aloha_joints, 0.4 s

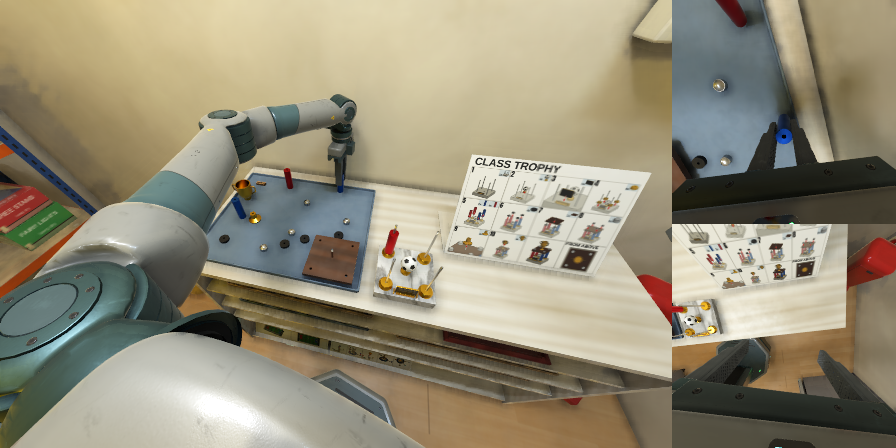R joints 119 59 -93 106 -70 106 -131, 527 -372 355, 0 0 -100, 0 -100 0, 128. L joints 83 37 -88 64 -94 86 -57, 749 347 64, 0 0 -100, 99 11 0, 24. Torso joints 680. Head 28 49. Camera 125 36 602, 58 31 -75, 47 -88 0
[1.451, 0.642, -1.535, 1.111, -1.643, 1.492, -0.988, 0.19, 2.068, 1.036, -1.629, 1.843, -1.221, 1.853, -2.292, 1.00, 0.680, 0.485, 0.850]

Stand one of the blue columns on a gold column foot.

[1.530, 0.655, -1.516, 1.198, -1.615, 1.583, -0.917, 0.00, 2.069, 1.037, -1.629, 1.843, -1.221, 1.854, -2.292, 1.00, 0.680, 0.485, 0.850]
